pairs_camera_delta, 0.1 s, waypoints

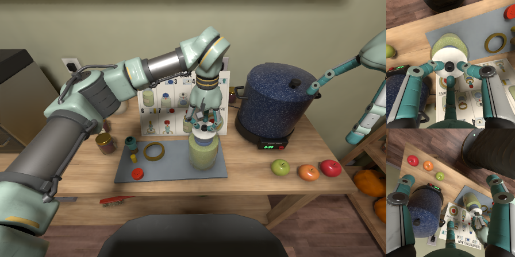R 314 -38 327, 0 69 73, -100 1 0, 142, tips 0 -82 147, 71 41 147, -71 41 147. L 37 -16 547, 0 68 73, -96 21 -20, 29, tips 0 23 146, 20 -12 147, -19 -11 146. Base. Camera 620, 0 -69 -73

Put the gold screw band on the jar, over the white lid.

R: position x=+0 y=+0 z=+0 rotation rx=+0.1 ry=+0.0 rz=+0.0 | L: position x=-47 y=-15 z=-3 rotation rx=+0.0 ry=+7.2 rz=+7.7 grip=-1 thumb thumb_x=+0 thumb_y=+0 thumb_z=+0 index index_x=+0 index_y=+0 index_z=+0 middle middle_x=+1 middle_y=+1 middle_z=+0 | base forward=+0 left=+0 turn_left=+0.0
